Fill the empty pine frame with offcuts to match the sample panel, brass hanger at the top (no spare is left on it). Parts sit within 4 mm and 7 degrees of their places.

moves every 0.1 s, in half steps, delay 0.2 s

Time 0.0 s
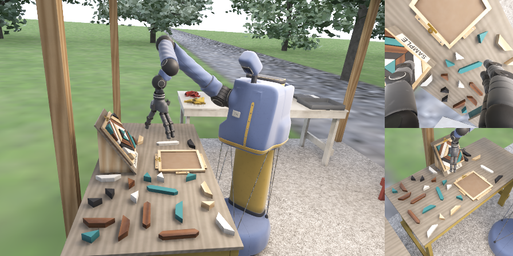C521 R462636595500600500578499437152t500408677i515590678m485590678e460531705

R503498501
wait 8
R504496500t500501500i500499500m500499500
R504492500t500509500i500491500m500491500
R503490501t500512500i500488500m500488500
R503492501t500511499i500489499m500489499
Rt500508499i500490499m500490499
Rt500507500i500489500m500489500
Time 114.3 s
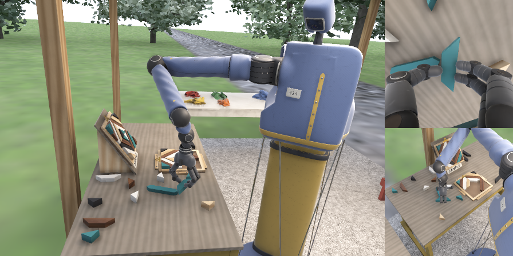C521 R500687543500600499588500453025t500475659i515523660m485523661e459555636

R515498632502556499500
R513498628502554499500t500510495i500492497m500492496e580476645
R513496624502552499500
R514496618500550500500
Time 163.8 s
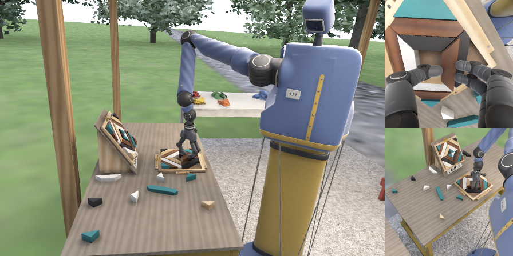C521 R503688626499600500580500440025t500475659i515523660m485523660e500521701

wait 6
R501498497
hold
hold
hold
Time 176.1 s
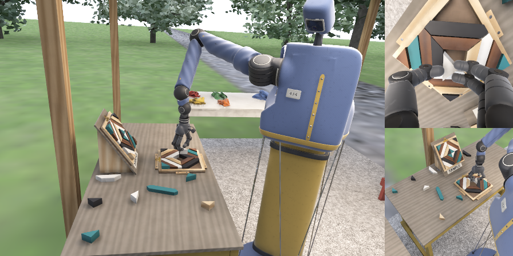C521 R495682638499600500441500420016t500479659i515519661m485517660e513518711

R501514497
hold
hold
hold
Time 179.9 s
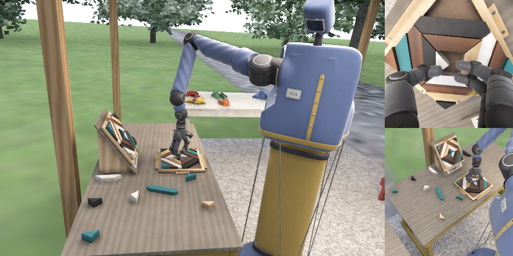C521 R491689633502600503442503418026t500475659i515523661m485523660e503524704

R423498397500484500500e431546437
R417498392498482501500e432550432
R417498392499480503500e435554425
R417496392501480502500
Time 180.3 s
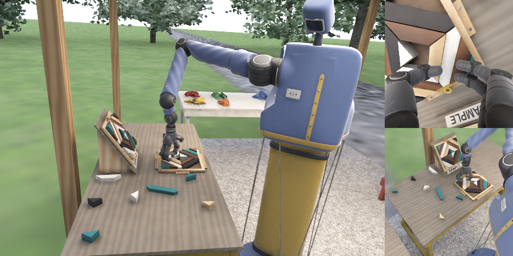C521 R476690614502600502451503413026t500475659i515524661m485523660e490534694

R418496393501482502500
R416496390499482503500
R418498393499482503500
R417496392498480501500
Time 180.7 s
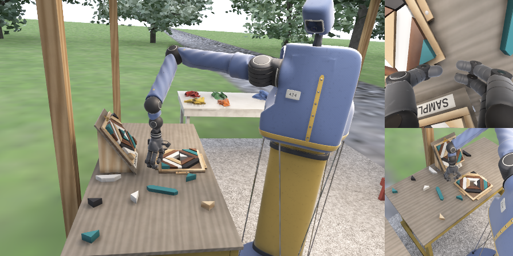C521 R460690593501600502463503407026t500475659i515524661m485523660e477544677

R417496392499480503500
R417498392499482503500e456538398
R417498392499482503500
R413494389498480504500i500499499
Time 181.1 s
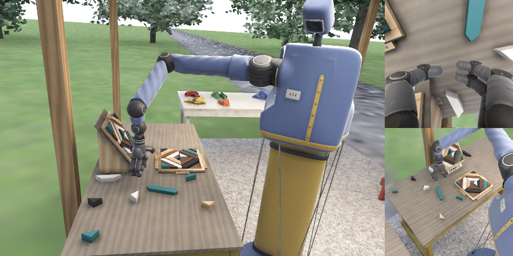C521 R441689570501600501477502403026t500475659i515524661m485523660e466554658

R416498390499480503500
R417496396499482503500
R420496397499482503500
R426496407499484503500e485520380
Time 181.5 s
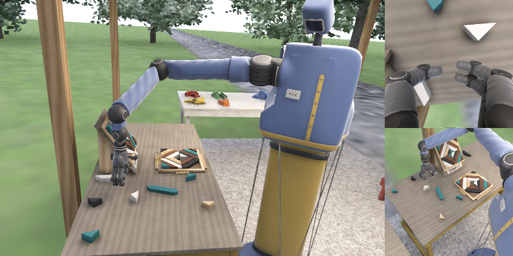C521 R420690544501600501492501400025t500475659i515523660m485523660e459561635

R438496418498486504500
R448494435499488506500
R463498455500492504500
R477504470499494503500
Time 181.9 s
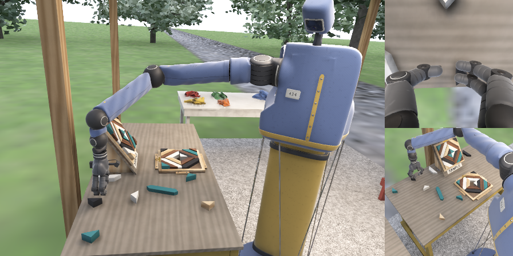C521 R404689523501600500504500400025t500475659i515523660m485523660e455566611

R488512484
R497512495
R500506500
hold
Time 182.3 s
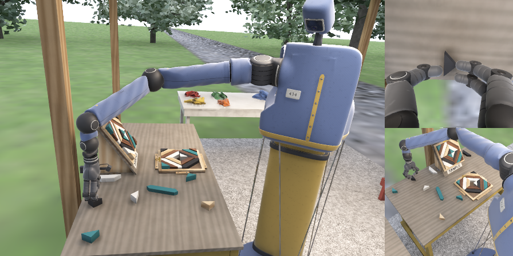C521 R398691515501600500509500400025t500475659i515523660m485523660e455568600

R503498501
hold
hold
hold
hold
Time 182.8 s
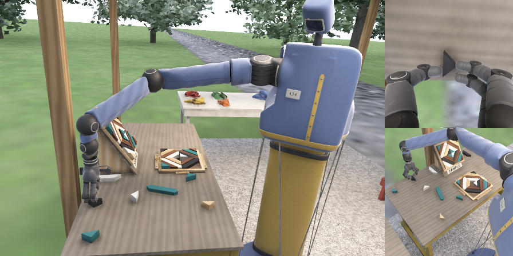C521 R397693515500600500509500400025t500475659i515523660m485523660e455569599

hold
R505494504
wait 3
R504508502501498502500
R503520505
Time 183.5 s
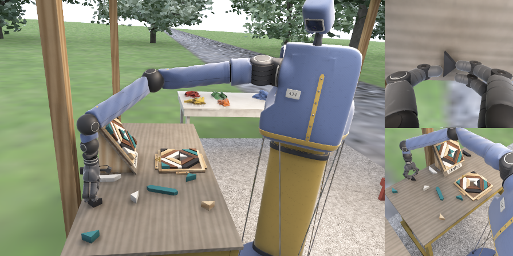C521 R397692515500600500509500400025t500475659i515523660m485523660e455569600

R503518505
R502510503t500504500i500496500m500496500
Rt500505500i500495500m500495500
R504500500t500505500m500495500
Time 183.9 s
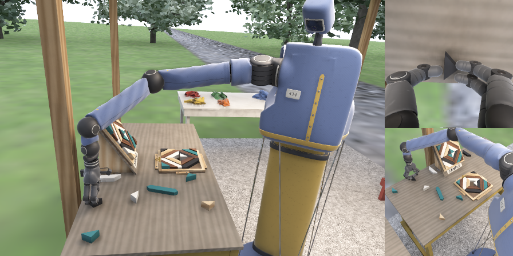C521 R397696516499600500510500400025t500475659i515523660m485523660e456570600

Rt500504500i500495500m500495500
R503496501t500498500i500500501m500499500
R504492502t500502498i500498499m500497499
R504484502t500505496i500495497m500495497
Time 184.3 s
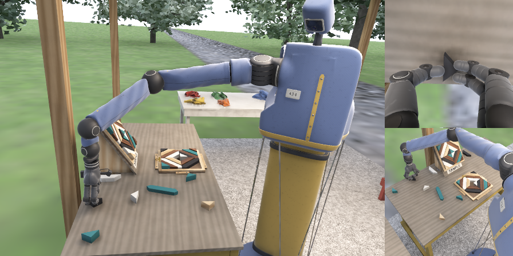C521 R397697516499600500510500400017t500479659i515519660m485519660e456571599

R507462507500496500500t500510495i500492496m500492496
R514442515500492500500
R525436529500484500500t500508496i500493497m500493497
R537440541500476500500t500507496i500494497m500494497
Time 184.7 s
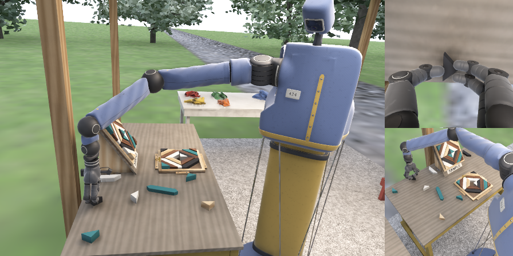C521 R398694516499600500511500401017t500479659i515518660m485518660e455569601

R549458561500464500500t500508496i500493497m500493497e501472570
R563478576501454497500t500509495m500492496e507474583
R575490590501446497500i500492496
R584496601501440497500
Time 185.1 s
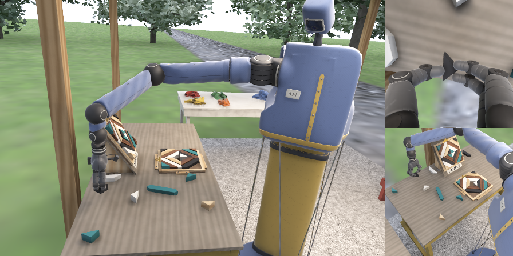C521 R405682525498600500529500404017t500479659i515518660m485518660e456562616

R588498608501436497500
R590498611501434497500
R589498610501434497500
R592498610501434497500
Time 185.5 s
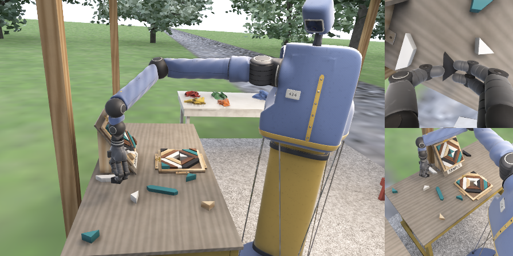C521 R421681545498600500566501425016t500479659i515518660m485518660e460557640

R592498610501434497500
R589498610501434497500
R589498610501434497500
R589498610501436497500e559470595
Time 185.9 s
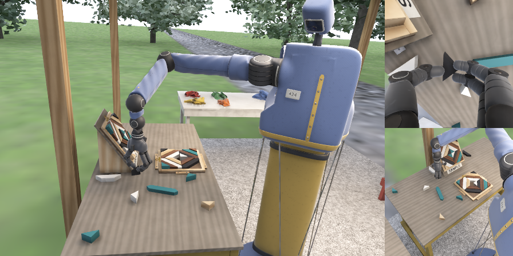C521 R440681569498600500594502465016t500479659i515518660m485518660e469551664

R592498610501436497500
R591498609499434498500
R591498609499434498500e574454586
R587496606499436498500e577454579
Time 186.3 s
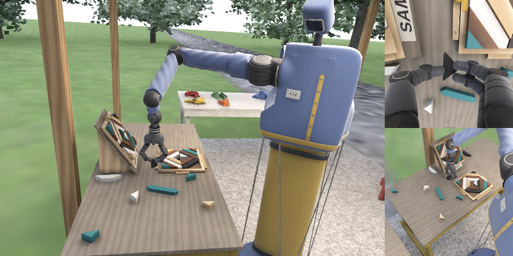C521 R459681592499600500599501514016t500479659i515518660m485518660e482543685

R581496598500442500500e574456567
R576498592502446499500e570456560
R562496574501454497500e560464548
R547496558499464498500e546468533
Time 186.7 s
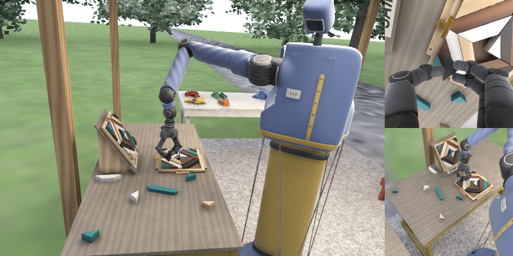C521 R477682615499600499582502557016t500479659i515518660m485518660e498533702

R533500538500476500500e533480522
R522500524500486500500e520488513
R512508512501492497500t500508495i500493497m500493497e505502504
R505514504t500507496i500494497m500494497
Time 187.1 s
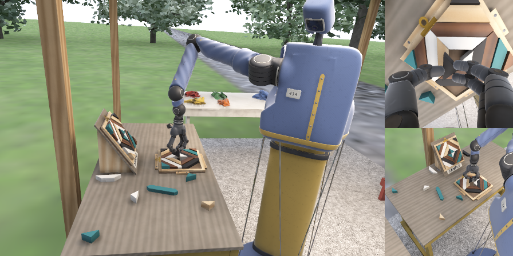C521 R488682628499600499563501578016t500479659i515518660m485518660e509526710

R502516499
R502510499
R502504499
hold
